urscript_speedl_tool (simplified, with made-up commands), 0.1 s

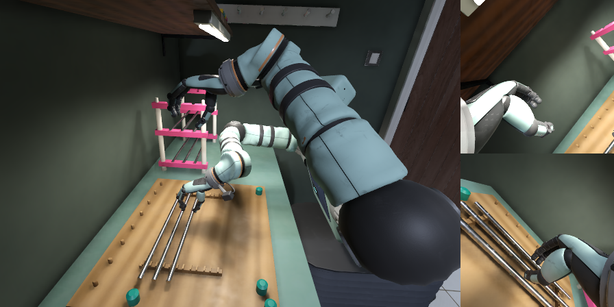R -107 431 520, -21 98 1, -98 -21 7, 21, tips 13 22 105, 18 56 106, 4 56 105. L -85 126 442, -41 90 10, 88 43 -22, 40, tips 13 -11 105, 17 -64 105, 4 -65 106. Base. Camera 512, 2 42 91, 100 -4 0

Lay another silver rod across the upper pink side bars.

right: speedl(in_tool([-0.001, -0.006, 0.038, 0.00, 0.00, 0.00]), a=5)
right: rq_move(189)
right: set_thumb([0.000, 0.000, 0.000])
right: set_index([0.000, 0.000, 0.000])
right: set_middle([0.000, 0.000, 0.000])
left: speedl(in_tool([0.000, 0.000, 0.000, 0.00, 0.00, 0.00]), a=5)
left: rq_move(127)
left: set_thumb([0.000, 0.000, 0.000])
left: set_index([0.000, 0.000, 0.000])
left: set_middle([0.000, 0.000, 0.000])
set_base([0.000, 0.000, 0.00])
